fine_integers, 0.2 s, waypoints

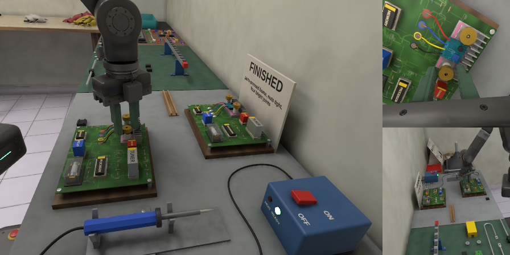R 431 129 74, 0 0 -100, 61 79 0, 30. Base. Camera 613 -329 361, -7 86 -51, 99 12 7
43062,12896,7373,-10121,-29732,-40,3030,0,0,0

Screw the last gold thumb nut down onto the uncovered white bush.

43083,12929,7357,-2761,-31272,-22,3030,-5,8,3
